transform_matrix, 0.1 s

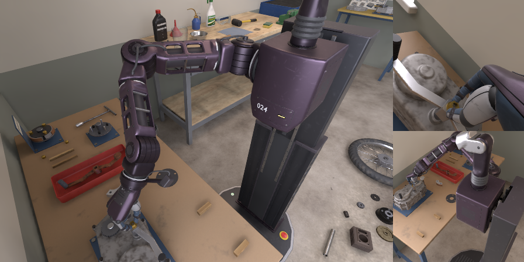R 570 -90 966, -1 5 -100, 99 13 0, 2, tips 12 28 105, 13 48 105, 6 37 55, -8 34 50, -18 33 45. Base. Camera 614 199 1490, -52 -54 -66, -72 70 -1
matrix: -0.128 0.992 -0.011 0.570 0.990 0.129 0.054 -0.090 0.055 -0.004 -0.998 0.966; gripper: 0.002; thumb: 0.012 0.028 0.105; index: 0.013 0.048 0.105; middle: 0.006 0.037 0.055; ring: -0.008 0.034 0.050; little: -0.018 0.033 0.045
base: 0.000 0.000 0.000

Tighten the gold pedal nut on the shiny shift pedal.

matrix: 0.384 0.923 0.017 0.570 0.922 -0.384 0.054 -0.090 0.056 -0.005 -0.998 0.965; gripper: 0.000; thumb: 0.014 0.044 0.099; index: 0.015 0.036 0.100; middle: 0.006 0.037 0.053; ring: -0.008 0.034 0.049; little: -0.017 0.033 0.044
